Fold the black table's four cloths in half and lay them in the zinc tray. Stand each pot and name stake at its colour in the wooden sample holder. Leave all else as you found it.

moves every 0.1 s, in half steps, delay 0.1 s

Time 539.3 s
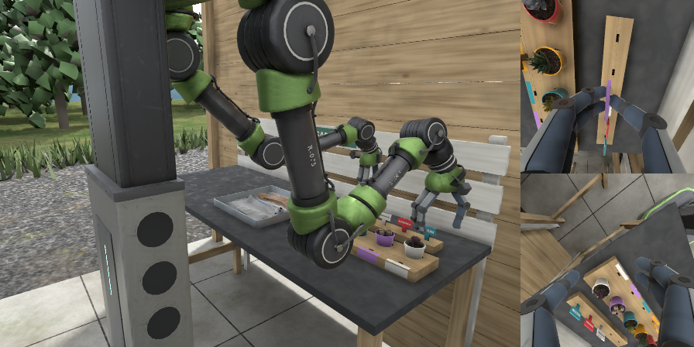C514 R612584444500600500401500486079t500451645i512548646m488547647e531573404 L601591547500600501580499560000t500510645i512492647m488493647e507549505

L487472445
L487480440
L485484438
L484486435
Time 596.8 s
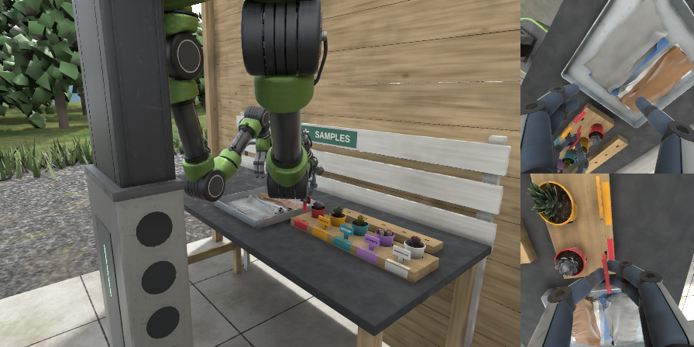C514 R542601545497600498420496440000t500490645i512507646m488508646e519556450 L505583577501600500532500595079t500549645i512453647m488452647e458573500

R499514496
hold
hold
hold
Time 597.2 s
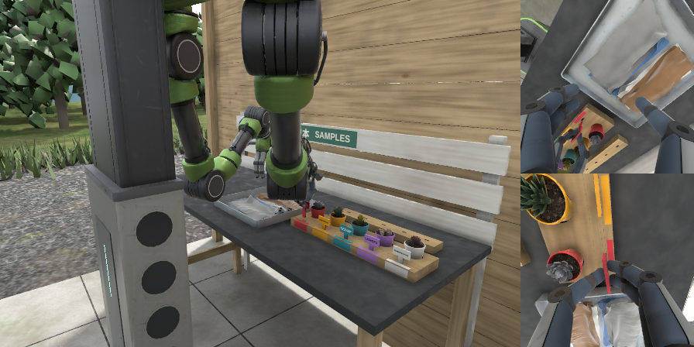C514 R542605544497600498420496440000t500490645i512507646m488508646e518557450 L505583577501600500532500595079t500549645i512453647m488452647e458573500

R501502498500502500500
R501508498500504500500
R500512500500506500500
R501512498500506500500
R501508498
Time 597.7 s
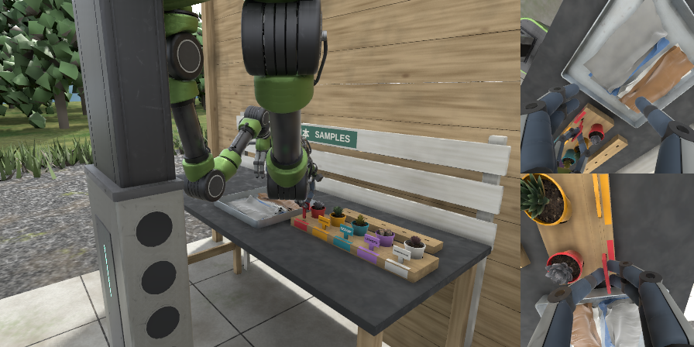C514 R542606545497600498419496442000t500490645i512507646m488508646e518556450 L505583577501600500532500595079t500549645i512453647m488452647e458573500

hold
R501500498503502499500
hold
hold
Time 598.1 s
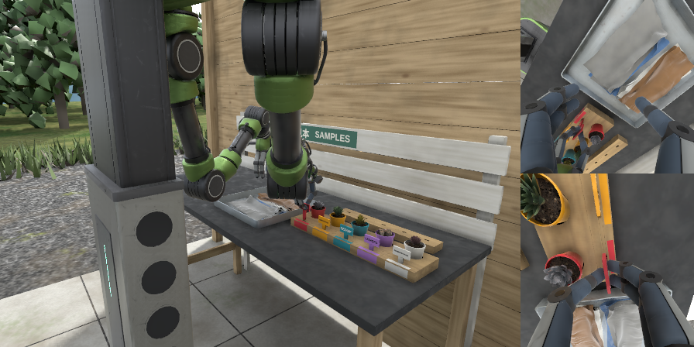C514 R542607545497600498418496443000t500490645i512507646m488508646e518556450 L505583578501600500532500595079t500549645i512453647m488452647e458573500

R499498497500500500500t500510496i500489495
hold
R498500495
R498502495
R499504496
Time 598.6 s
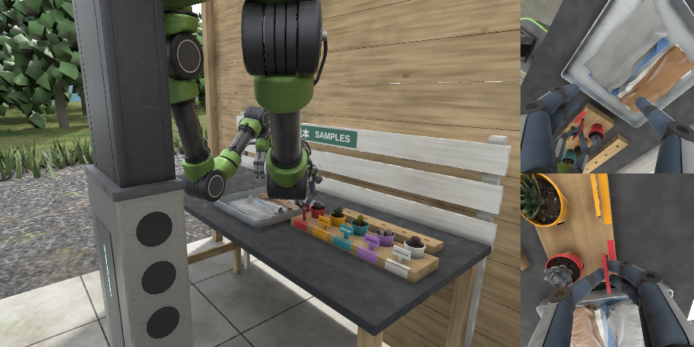C514 R542607545497600498417497444000t500490645i512507646m488508646e518556450 L505583578501600500532500595079t500549645i512453647m488452647e458573500

R499504496
R501506496
R499506497
R501508498
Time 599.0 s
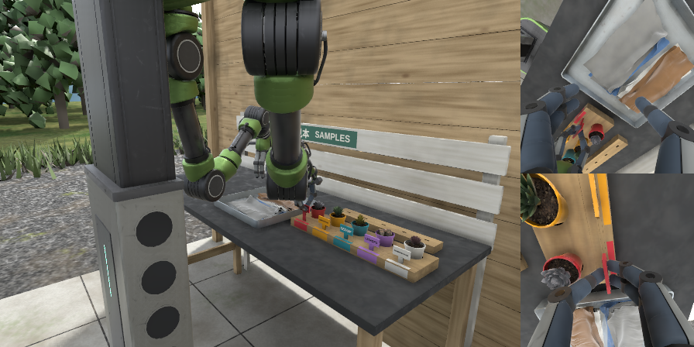C514 R542609544497600498417497444000t500490645i512507646m488508646e518557449 L505583577501600500532500595079t500549645i512453647m488452647e458573500

R499508497
R499508497
R499508497
R499508497
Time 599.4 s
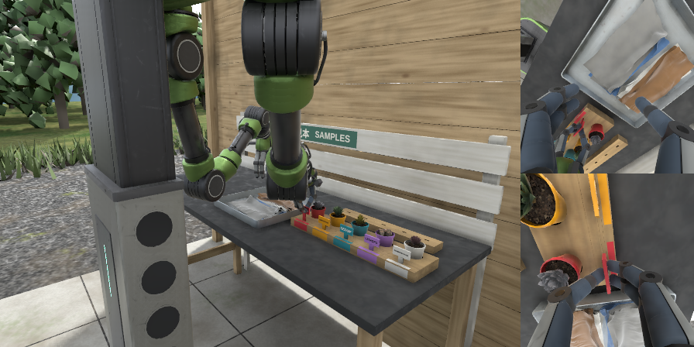C514 R542610544497600498417497444000t500490645i512507646m488508646e518557449 L505583578501600500532500595079t500549645i512453647m488452647e458573500

R501508498
R501508498
R501508496
R499508496
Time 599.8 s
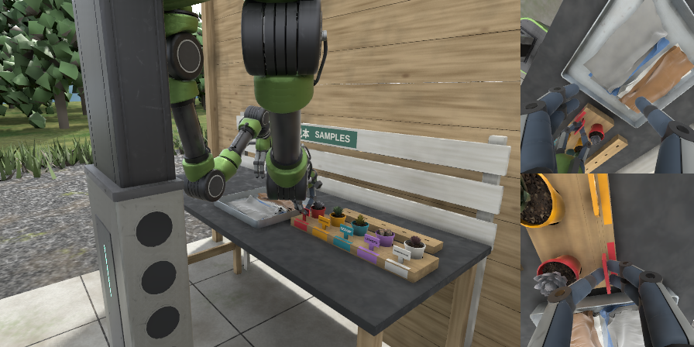C514 R542612544497600498417497444000t500490645i512507646m488508646e518557450 L505583577501600500532500595079t500549645i512453647m488452647e458573500

R499508496
R499508497
hold
hold
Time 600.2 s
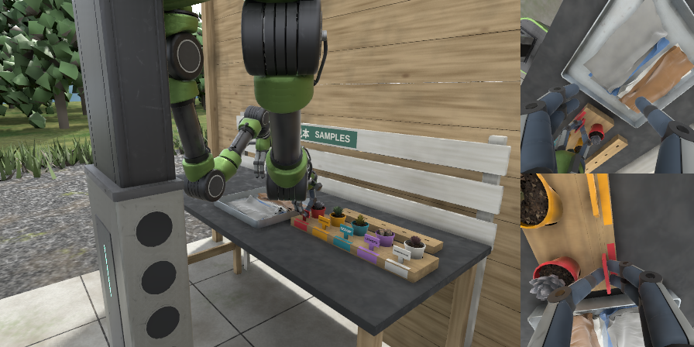C514 R542614544497600498417497444000t500490645i512507646m488508646e518557449 L505583577501600500532500595079t500549645i512453647m488452647e458573500

R499498497
hold
hold
hold
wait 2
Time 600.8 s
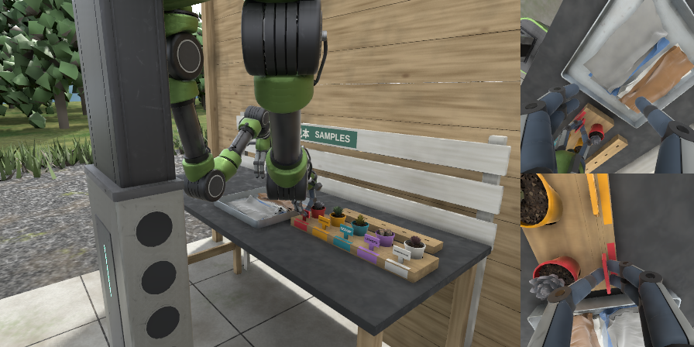C514 R542613544497600498417497444000t500490645i512507646m488508646e518557449 L505583578501600500532500595079t500549645i512453647m488452647e458573500

Rt500510496
Rt500505498i500495498m500495498
Rt500499500i500501500m500501500
Rt500498500i500502500m500502500
Rt500497500i500503500m500503500
Rt500497500i500504500m500504500
Rt500496500i500506500m500505500
hold
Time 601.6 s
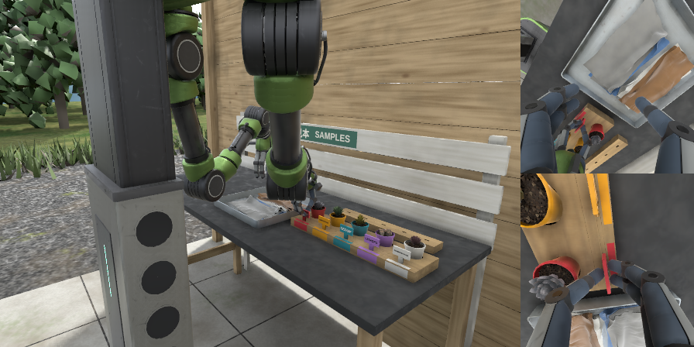C514 R542614544497600498417497444007t500487645i512510647m488511647e518557449 L505583578501600500532500595079t500549645i512453647m488452647e458573500

hold
hold
hold
R499496496
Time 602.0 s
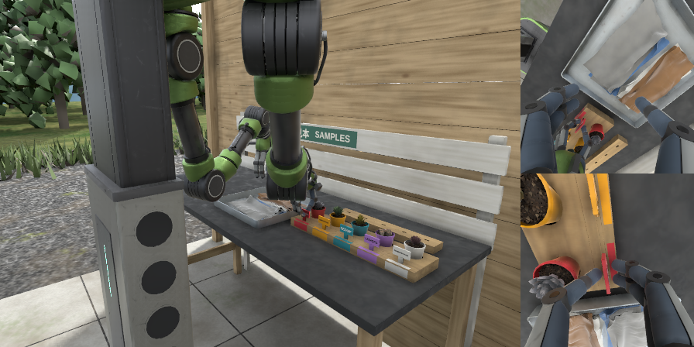C514 R542614544497600498417497444014t500484645i512515647m488515647e518557449 L505583577501600500532500595079t500549645i512453647m488452647e458573500

R498490495
R498482495
R498472495
R498466495
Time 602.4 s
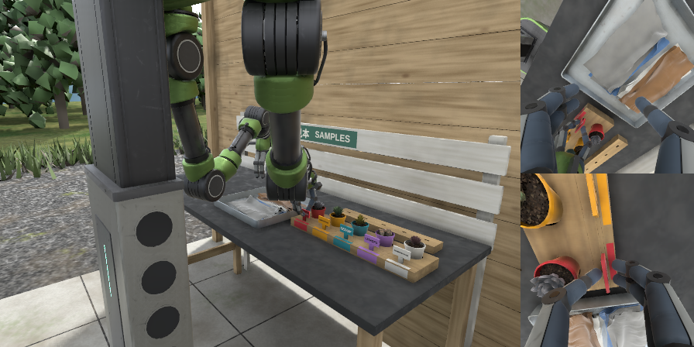C514 R542612544497600498417497444014t500484645i512515647m488515647e518557449 L505583577501600500532500595079t500549645i512453647m488452647e458573500

R496460494
R496466494
R497478497
hold
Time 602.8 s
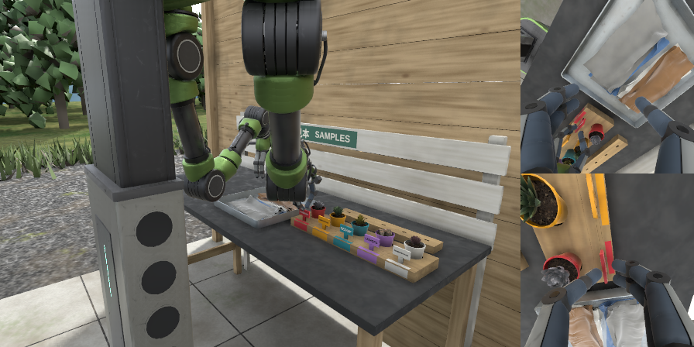C514 R541607544497600498417497444014t500484645i512515647m488515647e518557449 L505583577501600500532500595079t500549645i512453647m488452647e458573500

hold
hold
hold
hold
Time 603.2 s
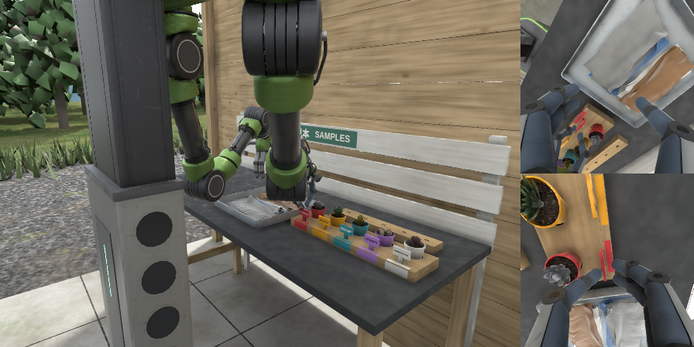C514 R541606544497600498417497444014t500484645i512515647m488515647e518557449 L505583578501600500532500595079t500549645i512453647m488452647e458573500

R498482493
R497464490
R494450487
R493446483t500496500i500504500m500504500
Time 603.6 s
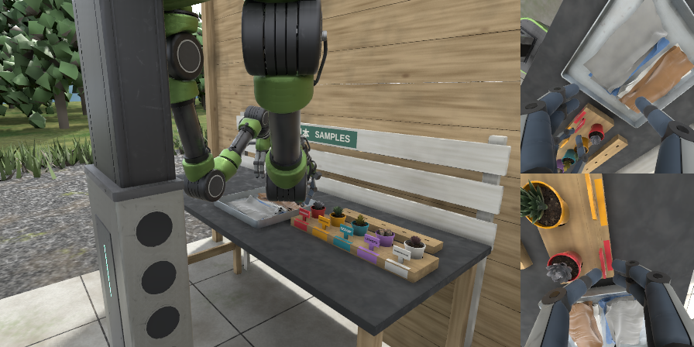C514 R541602543497600498417497444014t500484645i512515647m488515647e518557449 L505583578501600500532500595079t500549645i512453647m488452647e458573500

R496450469t500487500i500513500m500513500
R498454455501500498500t500480500i500521500m500521500
R503458442t500475500i500526500m500526500
R502456437501500496500t500473500i500527500m500527500
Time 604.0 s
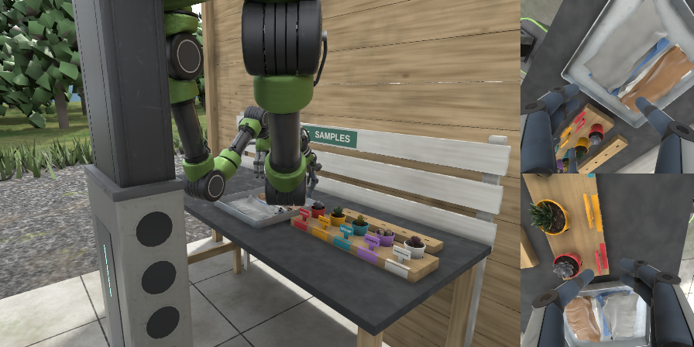C514 R540594538498600499417498444043t500469646i512529647m488529647e517559446 L505583578501600500532500595079t500549645i512453647m488452647e458573500

R504456434t500473500i500528500m500528500
R502456431501500496500t500473500i500524500m500524500
R508464427t500480500i500524499m500524499
R513472420t500487500
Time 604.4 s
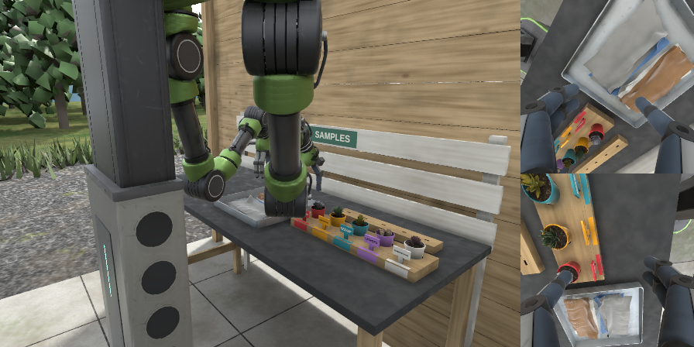C514 R541587527500600500417500444110t500435646i512562648m488562648e517564439 L505583577501600500532500595079t500549645i512453647m488452647e458573500

R518480417500502500500t500493499
R521484414
R521486414
R519486413498502499500
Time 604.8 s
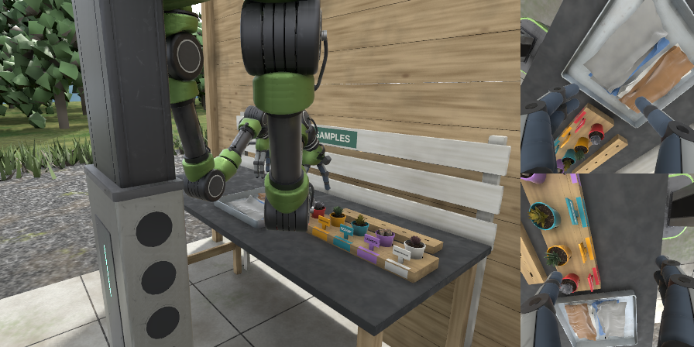C514 R544583514500600501417500444126t500426645i512574646m488574646e517568430 L505583577501600500532500595079t500549645i512453647m488452647e458573500

R519484413498504499500
R519484413
R521484414
R521486414500502500500
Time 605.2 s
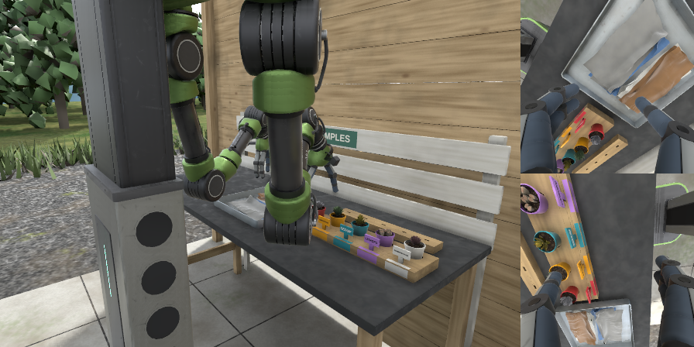C514 R547581499500600500416500446126t500425645i512574646m488574646e517572420 L505583577501600500532500595079t500549645i512453647m488452647e458573500

R522488417500504500500
R523492419499506502500
R524492424498508499500
R525494426498510499500
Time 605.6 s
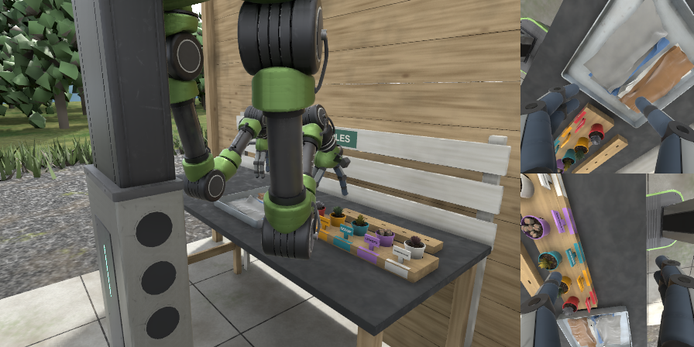C514 R551579485500600500415500448126t500425645i512574646m488574646e516574410 L505583577501600500532500595079t500549645i512453647m488452647e458573500

R525496428498510499500
R524496430500510500500
R522496436500508500500
R521496439500508500500
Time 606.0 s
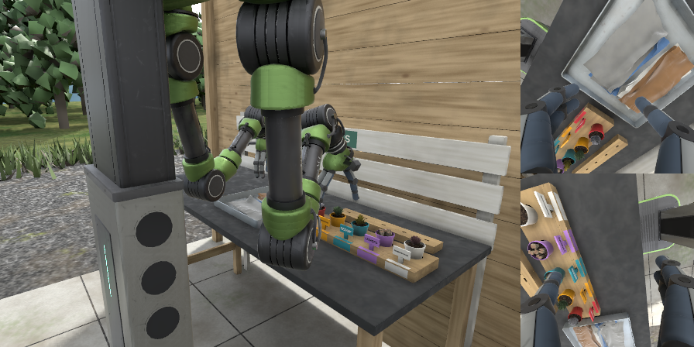C514 R556578474500600500412500453126t500425645i512574646m488574646e515575403 L505583577501600500532500595079t500549645i512453647m488452647e458573500

R519496445500508500500
R517496451500508500500
R510498465
hold
